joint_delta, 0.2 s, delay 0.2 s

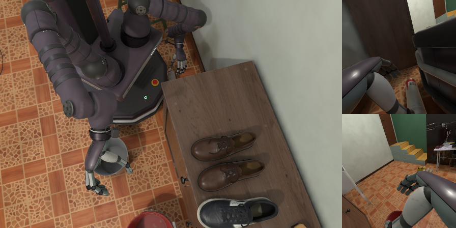R joints 41 -23 13 101 126 -46 -65, 448 -549 971, 72 -26 -64, -34 -94 -1, 80, tips 15 -5 140, 21 90 141, 4 89 141, -12 90 136, -27 93 120. L joints 39 99 -38 97 -84 -88 -4, 256 272 127, 6 -55 -83, -72 56 -42, 90, tips 15 11 140, 21 -94 141, 4 -95 141, -12 -96 136, -27 -97 120. Torso joints 185. Camera 578 -509 1793, -10 27 -96, 87 48 4

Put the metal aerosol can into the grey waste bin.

R500500500501500500500501t500500500i501499500m500500499r500500500 L509531518494515515474501t500500500i500500500m500500500
